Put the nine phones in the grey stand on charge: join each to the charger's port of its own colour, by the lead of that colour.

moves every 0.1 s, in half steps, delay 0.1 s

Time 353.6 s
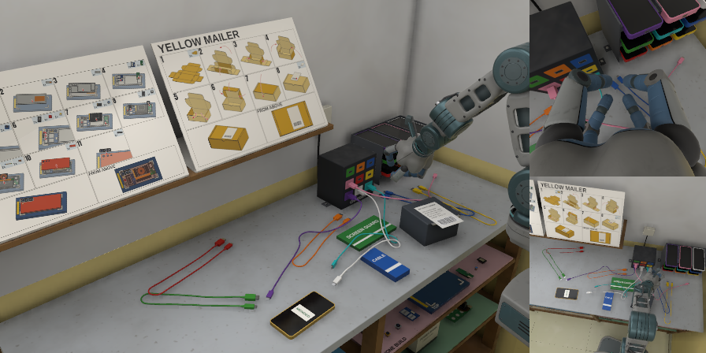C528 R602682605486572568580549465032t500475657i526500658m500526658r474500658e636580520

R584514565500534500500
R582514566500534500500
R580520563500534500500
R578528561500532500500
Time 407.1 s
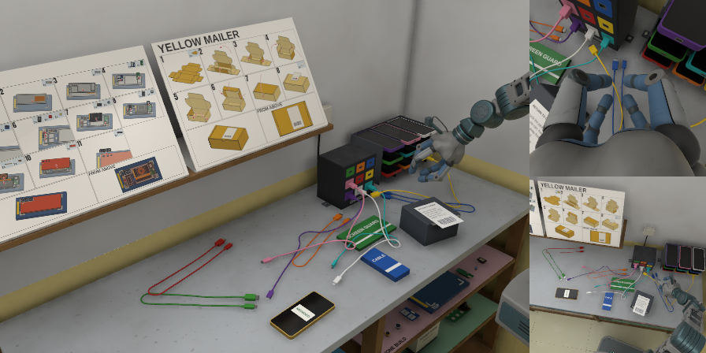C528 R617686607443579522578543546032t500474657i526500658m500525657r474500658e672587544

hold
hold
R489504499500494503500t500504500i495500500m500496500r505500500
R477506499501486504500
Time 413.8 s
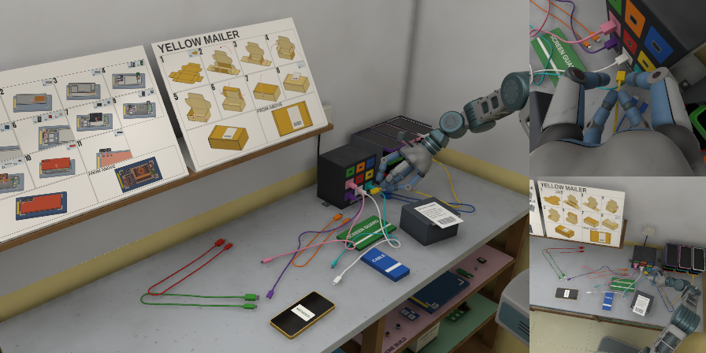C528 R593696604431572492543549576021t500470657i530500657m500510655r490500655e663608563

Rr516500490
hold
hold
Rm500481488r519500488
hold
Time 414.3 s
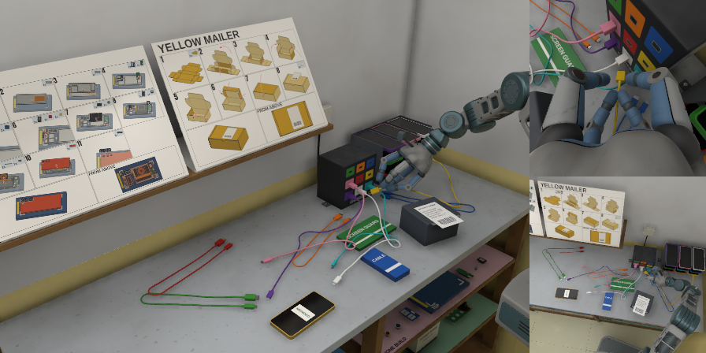C528 R593696604431572492543549576021t500470657i530500657m500510655r490500655e663608563

hold
hold
hold
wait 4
R501488501
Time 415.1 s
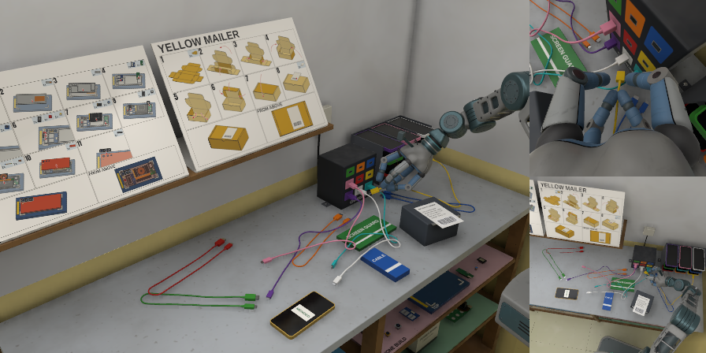C528 R593696604431572492543549576021t500470657i530500657m500510655r490500655e663608563

R504476502500502500500
R510470502500506500500
R515472502500510500500
R527480506500514500500
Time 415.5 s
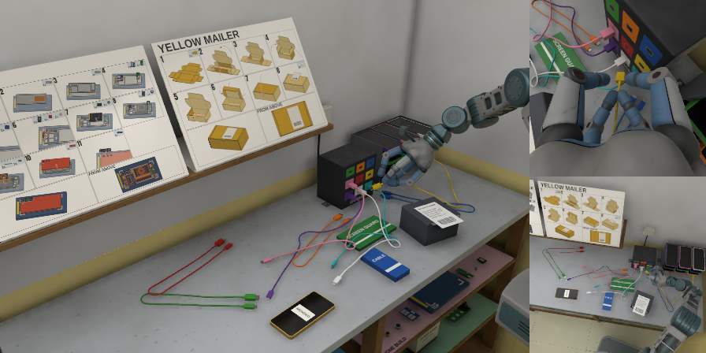C528 R594692604431572494545549575021t500470657i530500657m500510655r490500655e664605561

R538488509500518500500
R543492510500522500500e534476481
R542496508500524500500
R541500507500524500500
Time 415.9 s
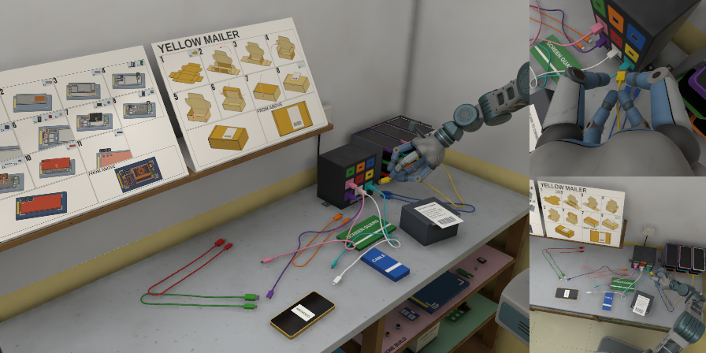C528 R603689607431572506556549566021t500470657i530500657m500510655r490500655e670598556

R535502506500522500500
R532504506500518500500
R525502504500514500500
R515502502500510500500
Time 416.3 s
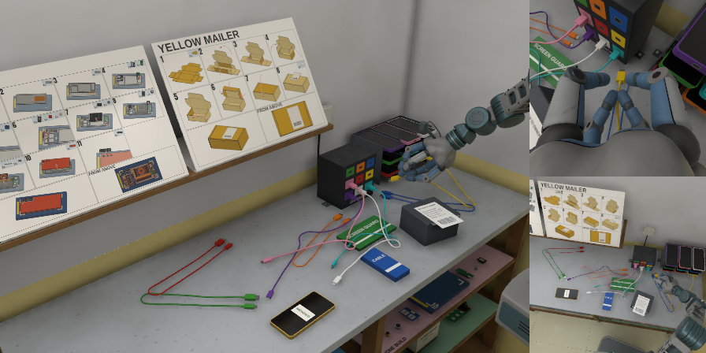C528 R610690608432572515564550558021t500470657i530500657m500510655r490500655e673595554

R507500502500506500500
R504500502
hold
hold
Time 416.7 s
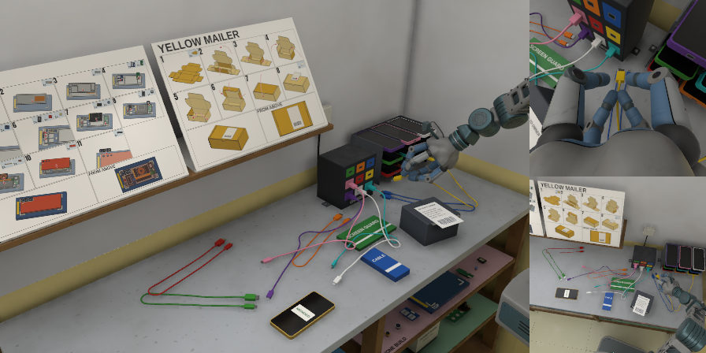C528 R611690608432571517566550556021t500470657i530500657m500510655r490500655e674594553

hold
hold
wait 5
R513504502500510500500
R525508507501520499500
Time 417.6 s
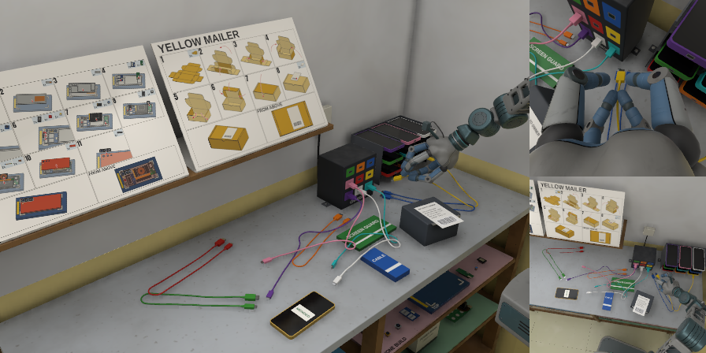C528 R611690608432572517566550556021t500470657i530500657m500510655r490500655e674594553

R536508511501526499500
R540510512500528500500
R542514514499530499500
R539518514499532499500
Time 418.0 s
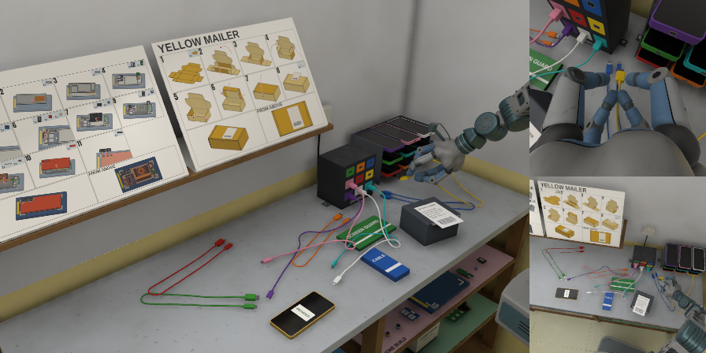C528 R618692611436572529575549544021t500470657i530500657m500510655r490500655e676592550

R530528513500530500500
R523538514501526499500
R515544514501520499500
R506542510500514500500
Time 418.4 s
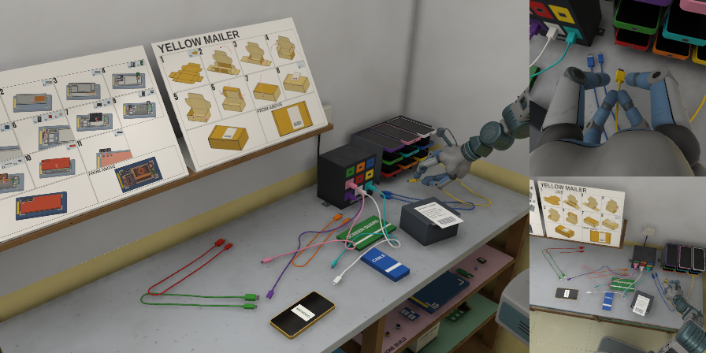C528 R625697614444572541583549526021t500470657i530500657m500510655r490500655e675592551

R502538509500510500500
R499532508
R496524504
R497516503
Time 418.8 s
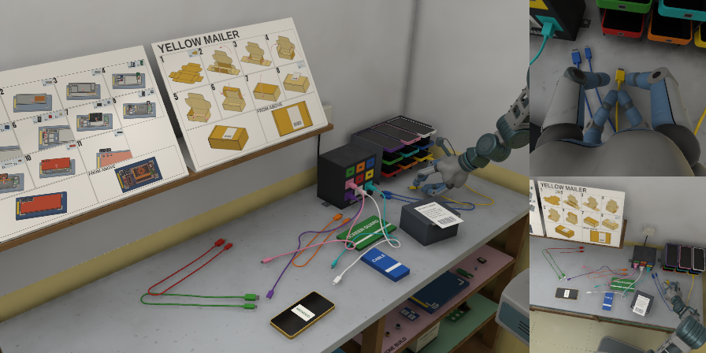C528 R626706616448572545585549520021t500470657i530500657m500510655r490500655e673597556

R499508501
hold
hold
Rt500505500i495500500m500503499r496500499
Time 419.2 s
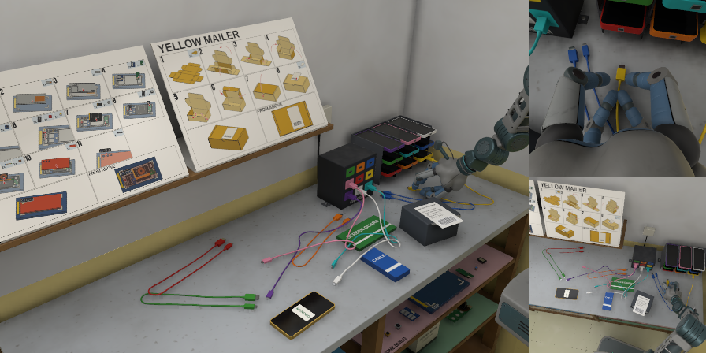C528 R626708617448572546585549520021t500469657i530500657m500510655r490500655e673598557

Rm500521503r480500503
Rm500523503r477500503
Rm500521503r479500503
Rm500514502r486500502
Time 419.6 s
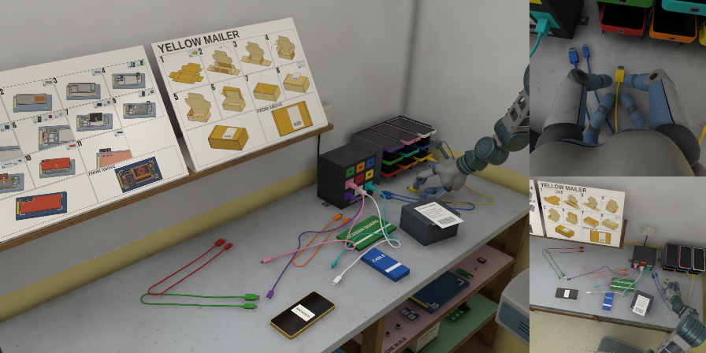C528 R626707617447572546585549520030t500474657i526500657m500523656r477500656e672598557

R501506499m500511503r489500503
R501504499
R503500497m500509504r491500504
R503496497m500508504
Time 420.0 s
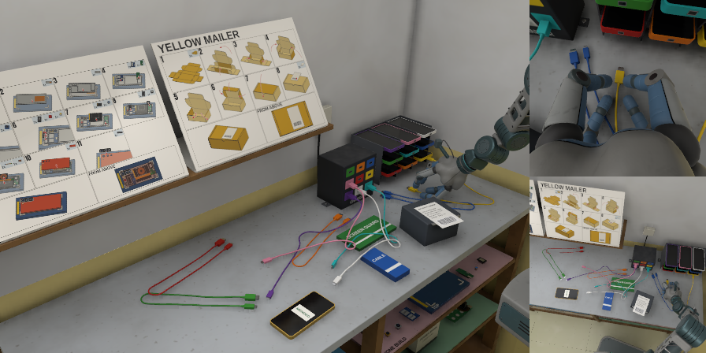C528 R625707617447572546585549520034t500474657i526500657m500528656r473500656e672598557

R504484496r493500504
R506474495m500505503r495500503
R510474491m500497500r503500500
R515484487m500493498r507500498
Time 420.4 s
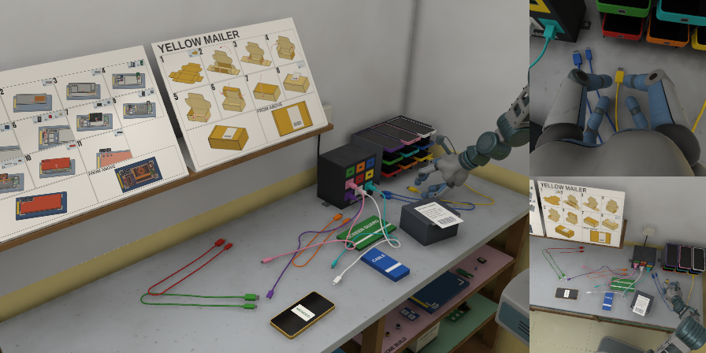C528 R627702616448572546585549520040t500474657i526500657m500534660r466500660e674594553

R510494491m500492498r508500498
hold
Rr503500499
hold
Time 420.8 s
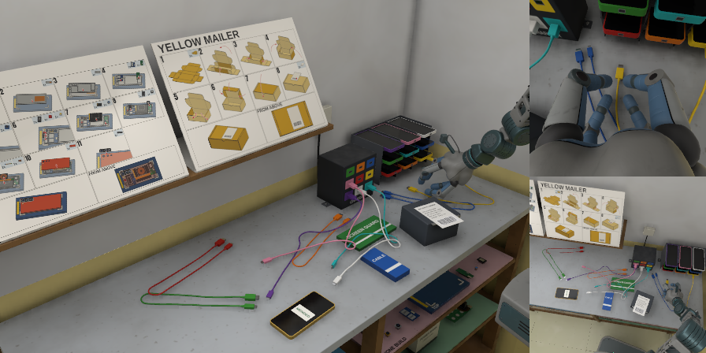C528 R628701614448572546585549520033t500474657i526500657m500527658r473500658e675593552

R499500501t500504500i495500500m500494499r506500499
R490508509500508500500m500494500r505500500
R482514516500516500500t500504500i495500500r505500500
R484510512500512500500t500504500i495500500m500495500r505500500
R496504504500506500500t500504500i496500500m500496500
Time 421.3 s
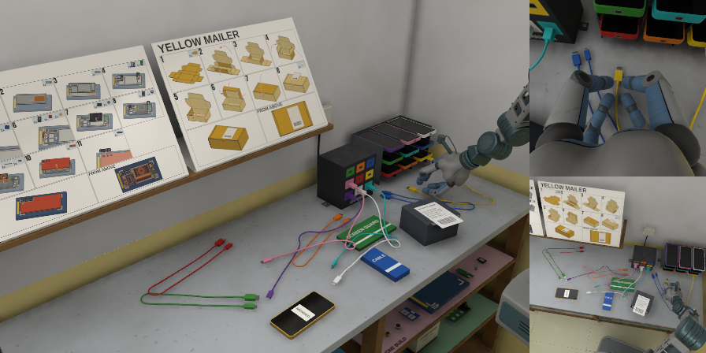C528 R626703616450572548586549515024t500478657i521500657m500521658r478500657e671594553

Rt500502499i495500498m500495498r505500498
R499502501t500513494i479500489m500479489r521500489
R488510508500508500500t500504498i492500496m500492496r507500496
R481518514500514500500t500512494i482500490m500482490r518500490
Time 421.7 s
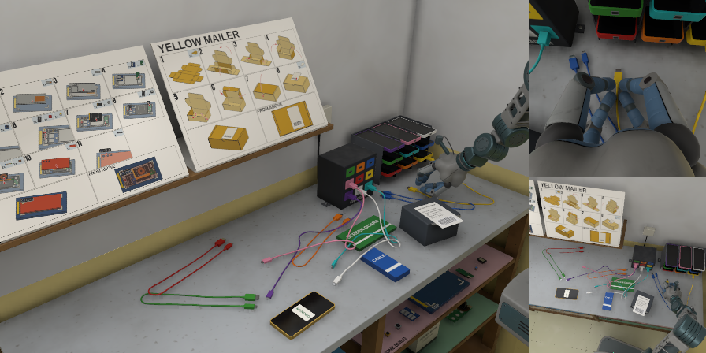C528 R626704617451572550586549513011t500484656i514500655m500514655r486500655e670594553

R481522514500512500500t500494503i507500504m500506503r492500504
R488522511t500496502i503500502m500502501r497500502
R495516510t500496502
R494510508t500503499i495500498m500495498r505500498
